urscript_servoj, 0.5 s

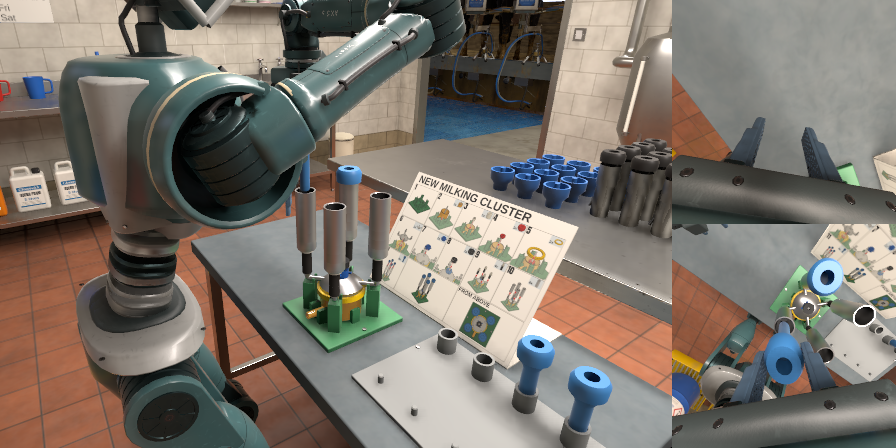R joints 119 7 -87 103 -61 89 47, 302 55 407, 0 0 -100, 77 -64 0, 42. L joints 93 72 -117 116 80 -68 -82, 369 330 134, 0 0 -100, 79 -62 0, 46. Torso joints 434. Base. Camera -132 -722 601, 50 76 -40, 84 -55 1
servoj([2.0713, 0.1148, -1.5258, 1.7993, -1.0602, 1.5558, 0.8149]) # right
rq_move(158) # right
servoj([1.6199, 1.2503, -2.0377, 2.0300, 1.3949, -1.1892, -1.4294]) # left
rq_move(147) # left
set_torso([0.434])
set_base([0.000, 0.000, 0.0000])

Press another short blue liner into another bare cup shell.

servoj([1.9785, 0.1065, -1.6265, 1.8844, -1.1829, 1.4410, 0.8631]) # right
rq_move(163) # right
